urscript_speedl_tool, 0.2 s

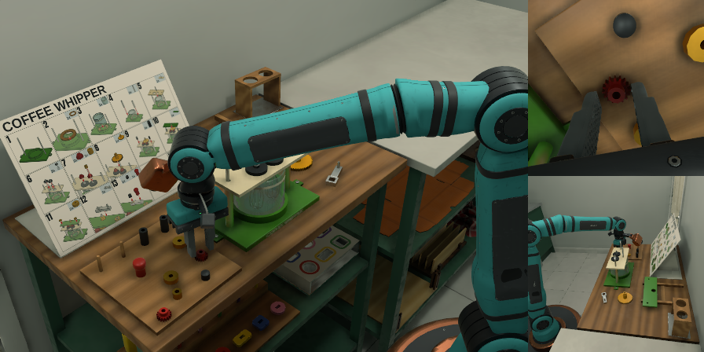R -127 807 897, 0 100 0, -84 0 -54, 30. Base. Camera 847, 0 58 82, 100 0 0

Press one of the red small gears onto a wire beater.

speedl(in_tool([0.001, 0.001, 0.011, 0.00, 0.00, 0.00]), a=5)
rq_move(186)
set_base([0.000, 0.000, 0.00])
